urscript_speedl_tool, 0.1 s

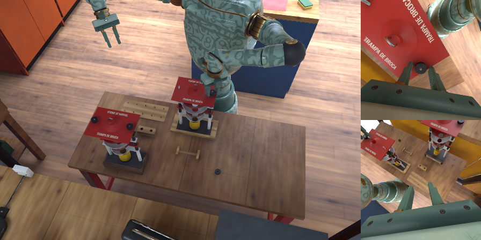R -334 900 1062, 27 85 -46, -86 0 -50, 36. L 120 1035 873, 0 100 0, 89 -1 45, 40. Base. Camera 1365, -2 82 57, 100 3 0

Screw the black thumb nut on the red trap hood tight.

speedl(in_tool([0.000, 0.000, 0.000, 0.00, 0.00, 0.00]), a=5) # right
rq_move(171) # right
speedl(in_tool([0.007, -0.002, 0.004, -0.01, -0.01, 1.88]), a=5) # left
rq_move(204) # left
set_base([0.000, 0.000, 0.00])
